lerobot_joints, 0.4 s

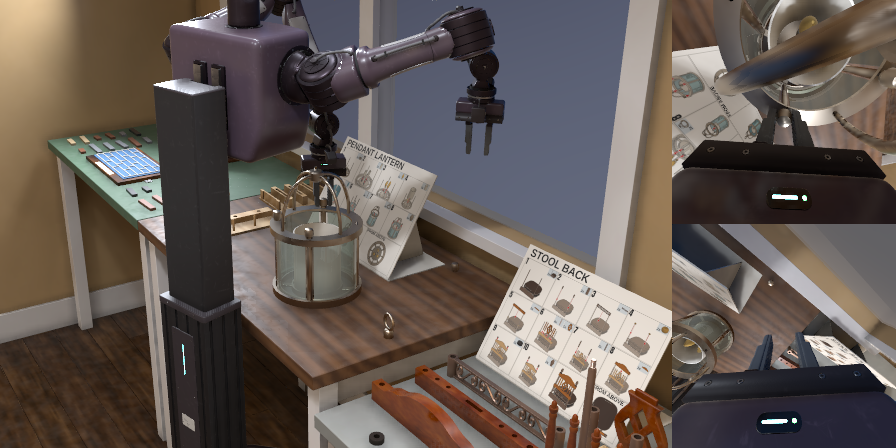R joints 126 53 -129 96 -79 20 101, 500 -334 367, 0 0 -100, 45 -89 0, 32. L joints 116 -6 -133 118 -39 4 -103, 306 -2 201, 0 0 -100, -78 63 0, 22. Torso joints 929. Base. Camera -1203 -1419 990, 68 62 -38, 67 -74 0
{"right_j1.pos": 125.7, "right_j2.pos": 52.6, "right_j3.pos": -128.6, "right_j4.pos": 95.8, "right_j5.pos": -78.9, "right_j6.pos": 19.7, "right_j7.pos": 101.0, "right_grip.pos": 29, "left_j1.pos": 115.9, "left_j2.pos": -6.2, "left_j3.pos": -133.1, "left_j4.pos": 118.5, "left_j5.pos": -39.0, "left_j6.pos": 3.9, "left_j7.pos": -102.7, "left_grip.pos": 20, "t1.pos": 928.7, "forward.pos": 0.0, "left.pos": 0.0, "turn_left.pos": 0.0}

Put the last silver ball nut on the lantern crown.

{"right_j1.pos": 125.8, "right_j2.pos": 52.6, "right_j3.pos": -128.6, "right_j4.pos": 95.8, "right_j5.pos": -79.0, "right_j6.pos": 19.7, "right_j7.pos": 101.0, "right_grip.pos": 29, "left_j1.pos": 117.9, "left_j2.pos": -8.1, "left_j3.pos": -134.7, "left_j4.pos": 118.7, "left_j5.pos": -35.9, "left_j6.pos": 4.6, "left_j7.pos": -144.6, "left_grip.pos": 34, "t1.pos": 928.5, "forward.pos": 0.0, "left.pos": 0.1, "turn_left.pos": 0.0}
